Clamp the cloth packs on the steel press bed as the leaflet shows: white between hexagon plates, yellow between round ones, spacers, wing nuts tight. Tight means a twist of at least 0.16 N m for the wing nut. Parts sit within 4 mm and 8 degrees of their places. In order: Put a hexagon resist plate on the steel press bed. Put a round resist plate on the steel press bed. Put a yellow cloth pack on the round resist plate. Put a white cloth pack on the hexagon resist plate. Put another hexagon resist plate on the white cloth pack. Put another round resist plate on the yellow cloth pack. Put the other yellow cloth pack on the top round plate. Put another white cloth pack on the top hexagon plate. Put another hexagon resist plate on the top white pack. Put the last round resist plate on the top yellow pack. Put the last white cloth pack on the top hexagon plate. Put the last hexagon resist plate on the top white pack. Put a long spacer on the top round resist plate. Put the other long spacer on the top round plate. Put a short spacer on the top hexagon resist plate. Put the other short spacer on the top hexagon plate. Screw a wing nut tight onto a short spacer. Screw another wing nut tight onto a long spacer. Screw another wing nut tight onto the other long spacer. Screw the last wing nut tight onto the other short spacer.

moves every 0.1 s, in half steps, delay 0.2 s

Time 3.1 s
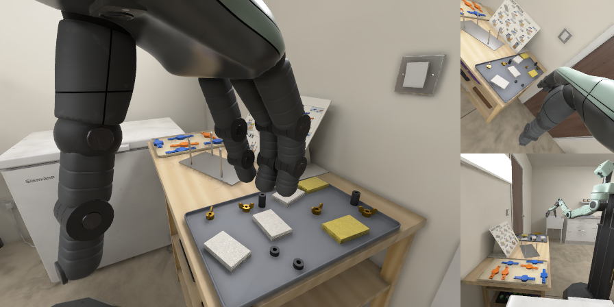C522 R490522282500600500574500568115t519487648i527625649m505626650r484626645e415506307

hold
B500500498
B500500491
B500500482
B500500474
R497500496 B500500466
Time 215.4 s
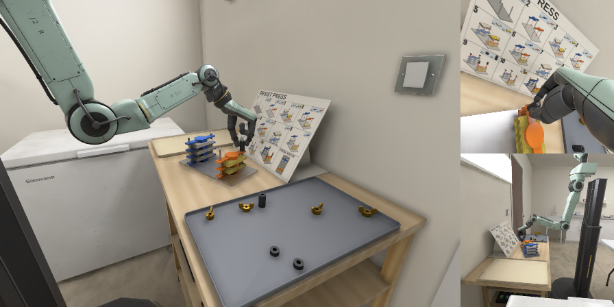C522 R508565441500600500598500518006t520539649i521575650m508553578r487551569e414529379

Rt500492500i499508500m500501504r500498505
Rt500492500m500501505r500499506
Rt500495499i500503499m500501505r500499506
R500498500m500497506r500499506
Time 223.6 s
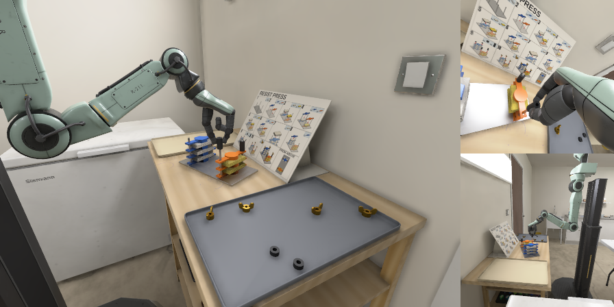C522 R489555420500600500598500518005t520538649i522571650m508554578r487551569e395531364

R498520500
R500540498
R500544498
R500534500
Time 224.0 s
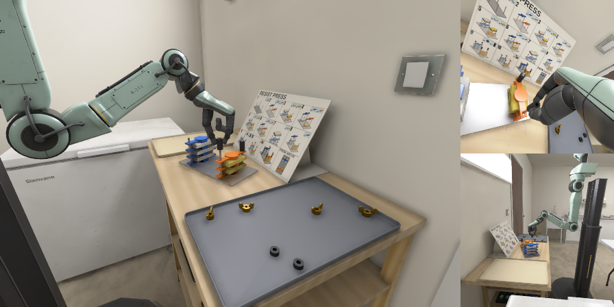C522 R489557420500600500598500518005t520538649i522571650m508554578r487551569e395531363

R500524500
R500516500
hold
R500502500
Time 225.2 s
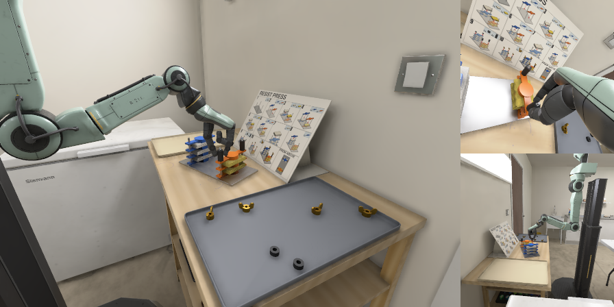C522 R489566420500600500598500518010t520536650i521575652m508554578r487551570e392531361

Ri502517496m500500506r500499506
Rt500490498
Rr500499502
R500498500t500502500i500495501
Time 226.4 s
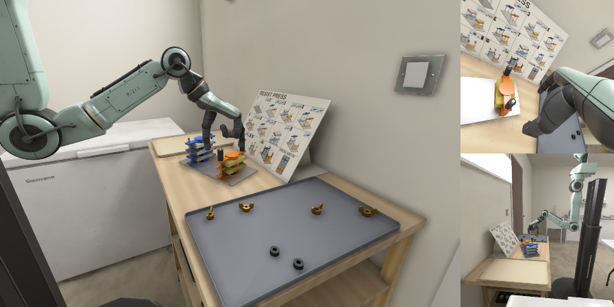C522 R494555405500600500598500518054t520505649i519605650m508553589r487548580e392531363

R534528401t501510483i502491486
R537530397t501506487i502491492
R540532392t501506493i501491497
R541534388t501508497i501494500
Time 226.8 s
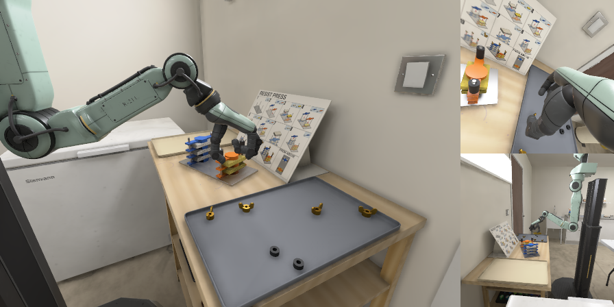C522 R502560383499600501598500518033t521519636i521590633m508553589r487548580e393531365

R542534386t501510499i501495500
R540534386t500499500i500498499
R540534386t500498500i500499500
R538534395t500500499i500499500
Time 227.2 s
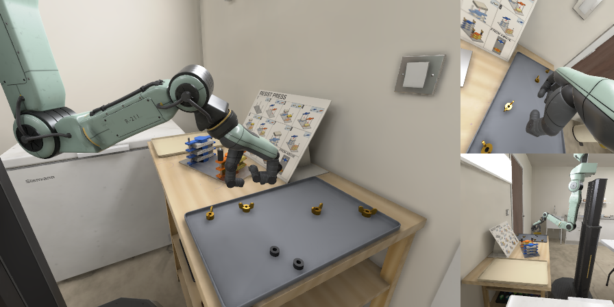C522 R511567358500600501598500518019t522528629i523581631m508553589r487548580e401531364

R532536413t500504499
R520536443t500505500
R509534475t500501500i500498500
R503524495t501505499i501494498m500500498r500500498
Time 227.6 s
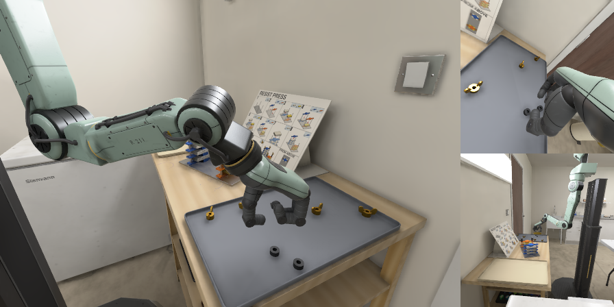C522 R519574338500600501598500518019t522528629i523580630m508553589r487548580e413529358

R500510500t500501500i500501500m499500500r500501500
Rt500501500r500500501
Rm500500501r500500501
hold
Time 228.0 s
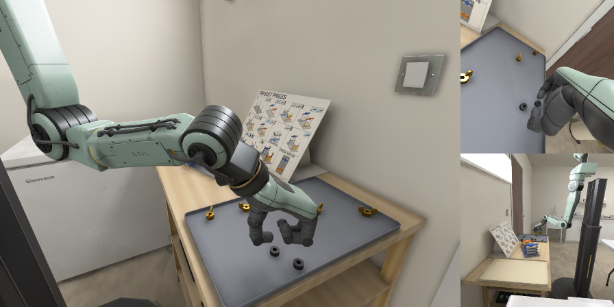C522 R521580332500600500598500518012t522533628i524576629m508553588r487548579e414529357

hold
R500500502
hold
hold
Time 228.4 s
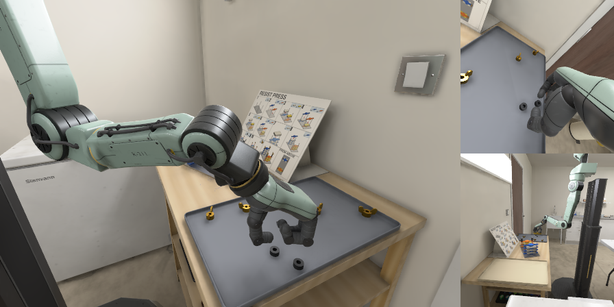C522 R521580332500600500598500518014t522533628i523580630m508553589r487548580e414529357

R498518508
R497536516
R496536518
R497526514
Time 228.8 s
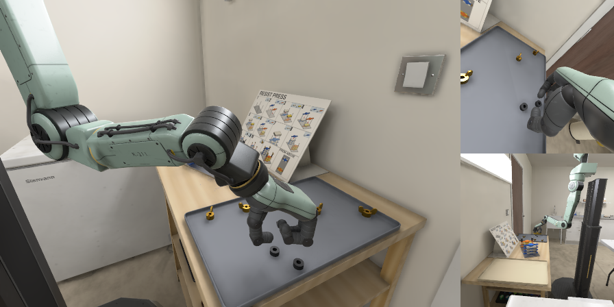C522 R521582333500600500598500518014t522533628i523580630m508553589r487548580e414529358

R498522508
R500520502
R500516500
R500512500
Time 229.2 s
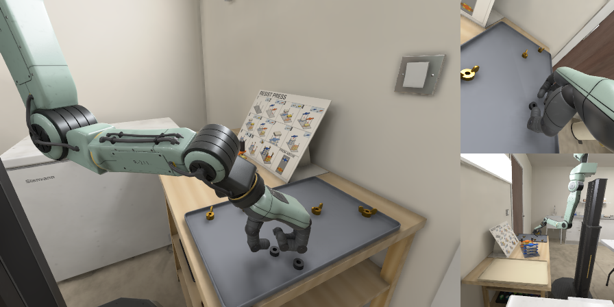C522 R520588336500600500598500518014t522533628i523580630m508553589r487548580e412530359

hold
hold
hold
Rt500503500i500497500
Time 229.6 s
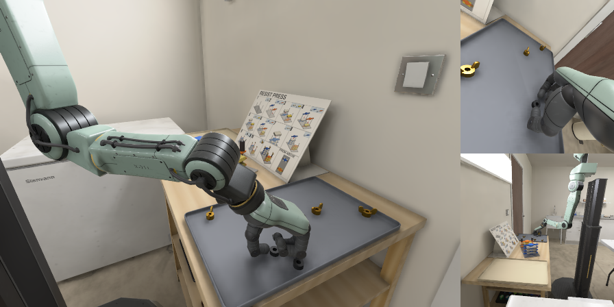C522 R520591336500600500598500518014t522533628i523580630m508553589r487548580e412530359

Rt500505500i500495500
hold
Ri501495500
Ri501495500
Rt500501500i501495500
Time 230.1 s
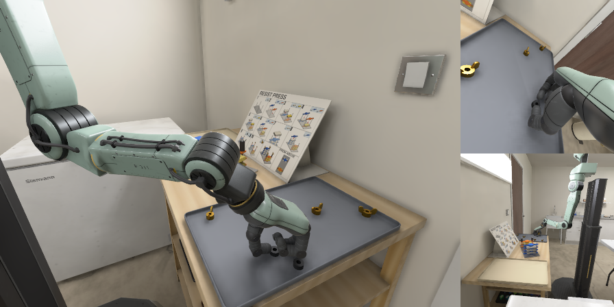C522 R520591336500600500598500518008t522537628i524576630m508553589r487548580e412530359

Rt500502500i500495500
Rt500500501i499500500
Rt500500499i500499499r500500499
Rt501502498i501497498m500500496r500500496
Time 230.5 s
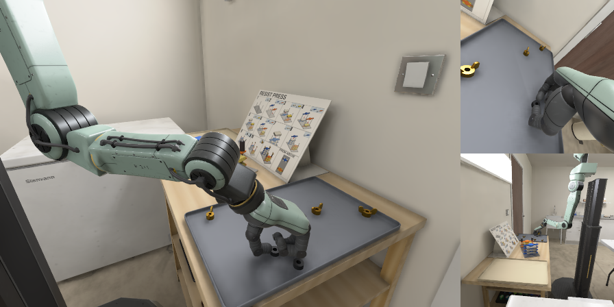C522 R520591336500600500598500518005t522538629i524571631m508553589r487548580e412530359

hold
Rt500504499i500496499m500500496r500500496
Ri500496499m500500496r500500497
Rm500500496r500500497
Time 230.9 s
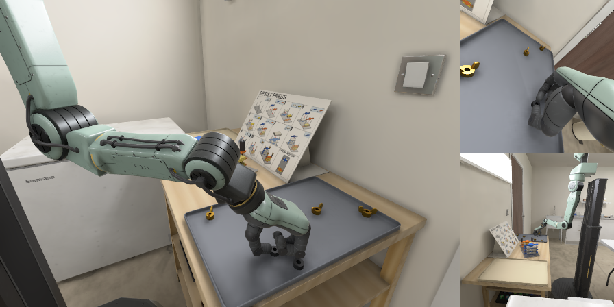C522 R520591336500600500598500518005t523537628i525571630m508553586r487549576e412530359

Rm500500496r500500497
R500482500m500500496r500501497
R497450504
R490428529
